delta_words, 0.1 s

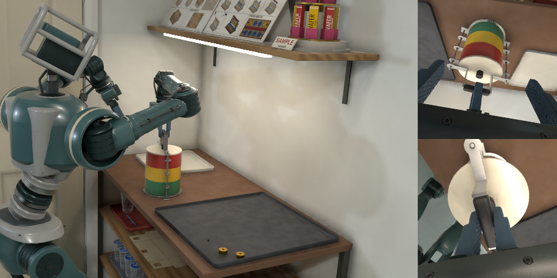R -142 497 1918, 1 100 -1, 97 0 24, 17. L -299 428 1864, 44 88 16, -34 0 94, 110. Base. Camera 725, 1 26 97, 100 -5 0

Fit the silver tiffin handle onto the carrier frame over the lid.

R down 4 close 7 L right 0 B500500500
